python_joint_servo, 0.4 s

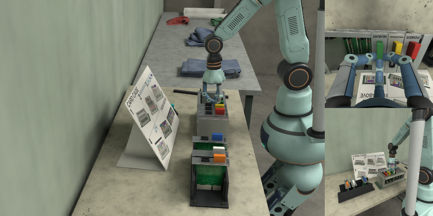R joints -5 1 131 4 44 -60, 302 41 1005, -8 6 -100, 47 88 1, 4, tips 0 -12 142, 9 10 143, -2 3 140. Torso joints 284. Base. Camera 408 1546 1668, 7 -90 -42, -100 -8 1
arm.servo_j([-0.084, 0.025, 2.289, 0.072, 0.776, -1.049])
arm.gripper.move(0.004)
arm.move_thumb(0.000, -0.012, 0.142)
arm.move_index(0.009, 0.010, 0.143)
arm.move_middle(-0.002, 0.003, 0.140)
torso.move(0.284)
base.move(0.000, 0.000, 0.000)

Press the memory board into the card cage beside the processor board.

arm.servo_j([-0.087, 0.019, 2.294, 0.072, 0.780, -1.043])
arm.gripper.move(0.011)
arm.move_thumb(0.000, -0.016, 0.142)
arm.move_index(0.012, 0.011, 0.143)
arm.move_middle(-0.005, 0.005, 0.140)
